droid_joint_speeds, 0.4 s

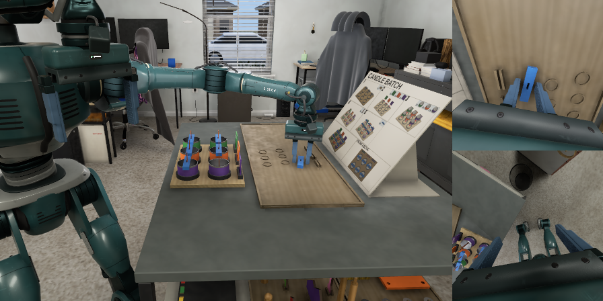R joints 120 13 -91 85 -61 98 -106, 416 1 275, 0 0 -100, 0 -100 0, 110. L joints 74 72 -77 57 -93 85 -76, 441 621 20, 0 1 -100, -87 -49 0, 30. Torso joints 365. Base. Camera 894 -211 430, -63 67 -38, 73 69 0

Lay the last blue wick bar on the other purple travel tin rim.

[0.00, 0.00, 0.00, 0.00, 0.00, 0.00, 0.00, 0.00, 0.00, 0.00, 0.00, 0.00, 0.00, 0.00, 0.00, 0.93, 0.000, 0.000, 0.000, 0.000]
